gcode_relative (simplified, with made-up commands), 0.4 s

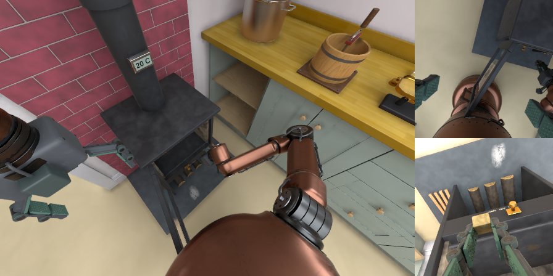R 558 -283 526, 38 0 -92, 0 100 0, 27. L 506 64 1036, 0 0 -100, 0 -100 0, 138. Camera 286 -47 1381, 37 -35 -86, -69 -73 0

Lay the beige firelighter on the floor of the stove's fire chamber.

T1 G91 G1 X18.1 Y5.0 Z-1.7 A0.0 B-2.1 C0.0 S21.2
